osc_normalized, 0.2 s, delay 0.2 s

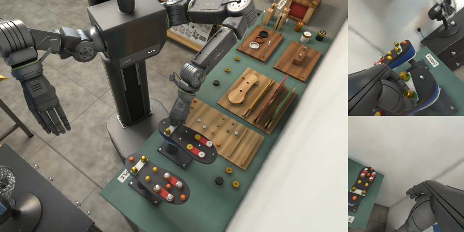R 434 -368 476, 0 0 -100, 100 0 0, 81, tips 13 -10 103, 18 89 104, 3 90 105, -11 90 102, -24 88 86. L 460 -26 198, -1 1 -100, -52 86 1, 7, tips 14 -27 105, 13 -54 105, 5 -38 53, -8 -36 47, -18 -35 43. Base. Camera 891 -315 1015, -47 30 -83, 52 85 2

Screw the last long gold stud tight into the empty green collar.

[0.002, 0.001, 0.000, 0.000, 0.000, 0.000, -1.00, 0.000, 0.000, 0.000, 0.000, 0.000, 0.000, 0.000, 0.000, 0.000, 0.000, 0.000, 0.000, 0.000, 0.000, 0.000, 0.002, 0.003, 0.002, 0.000, -0.007, 0.561, 0.71, -0.001, 0.008, 0.000, 0.000, -0.010, 0.000, 0.000, 0.000, 0.000, 0.000, 0.000, 0.000, 0.000, 0.000, 0.000, 0.000, 0.000, 0.000]
